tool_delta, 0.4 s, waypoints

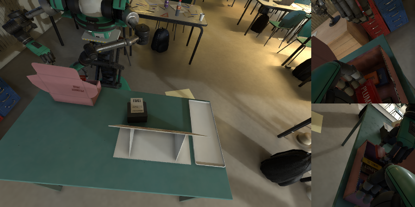R -592 616 752, 0 100 -1, 97 0 -24, 10, tips 15 34 125, 21 60 125, 4 59 125, -12 61 121, -28 62 109. L -390 644 668, 0 100 1, 99 0 13, 55, tips 16 -13 125, 21 -83 126, 4 -83 125, -13 -77 122, -27 -79 109. Base. Camera 1557, 10 78 62, 99 -13 0

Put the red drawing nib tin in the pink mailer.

R500500501500500500499t500500500i500500500m500500500r500500500l500501500 L484417531500499520485t501481498i499512499m500507499r500500500l500499500 B500500500
